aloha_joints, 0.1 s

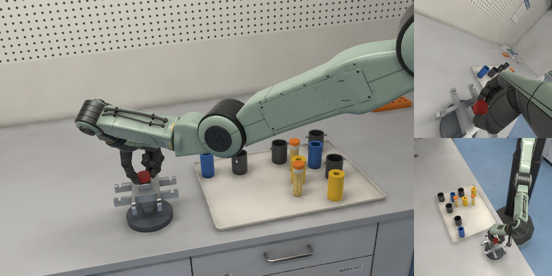R joints -16 55 39 -35 -106 106, 757 69 1053, 0 0 -100, -11 -99 0, 31, tips 20 30 148, 31 81 150, 8 80 150, -14 52 68. Torso joints 786. Base. Camera -63 707 1686, 59 -66 -46, -77 -63 -7
[-0.280, 0.960, 0.675, -0.616, -1.851, 1.847, 0.27, 0.020, 0.030, 0.148, 0.031, 0.081, 0.150, 0.008, 0.080, 0.150, -0.014, 0.052, 0.068, 0.786, 0.000, 0.000, 0.000]

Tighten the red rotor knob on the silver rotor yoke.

[-0.282, 0.909, 0.778, -0.637, -1.839, 1.738, 0.15, 0.020, 0.032, 0.148, 0.031, 0.080, 0.149, 0.008, 0.079, 0.149, -0.014, 0.051, 0.068, 0.786, 0.000, 0.000, 0.000]
